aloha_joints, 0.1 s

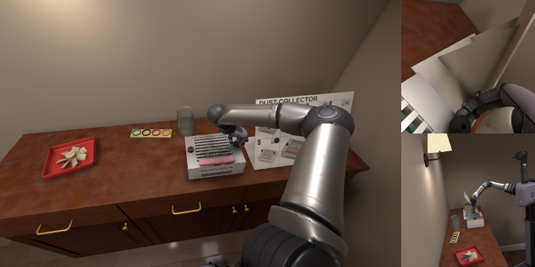R joints 129 66 33 99 79 96 -37, 415 -421 958, 0 1 -100, -44 -90 -1, 18, tips 13 23 104, 20 53 105, 6 55 105, -9 36 47. Torso joints 810. Base. Head -33 46. Camera 119 -46 1484, 58 -38 -72, -55 -83 0
[2.243, 1.157, 0.571, 1.731, 1.377, 1.679, -0.649, 0.23, 0.013, 0.023, 0.104, 0.020, 0.053, 0.105, 0.006, 0.055, 0.105, -0.009, 0.036, 0.047, 0.810, 0.000, 0.000, 0.000, -0.584, 0.798]

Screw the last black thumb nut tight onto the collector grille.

[2.079, 1.018, 0.649, 1.409, 1.748, 1.783, -0.278, 0.04, 0.014, 0.040, 0.099, 0.019, 0.046, 0.103, 0.005, 0.046, 0.102, -0.009, 0.035, 0.047, 0.810, 0.000, 0.000, 0.000, -0.584, 0.798]
